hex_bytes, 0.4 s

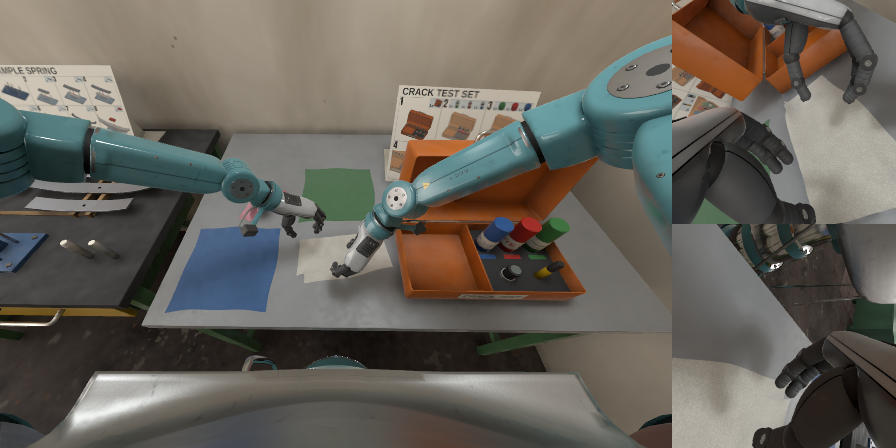R 23 507 264, -36 84 41, -47 22 -86, 45, tips 15 17 124, 21 77 125, 4 77 125. L -82 491 330, 0 100 0, -96 0 -30, 45, tips 15 -17 124, 21 -76 125, 4 -77 125. Base. Head 0 54. Camera 1399, 0 81 58, 100 0 0

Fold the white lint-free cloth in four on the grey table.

8107D87FF85AC42EF086A800800800800800800800800800800800800800800800878800800800800800800800800800800800800800800
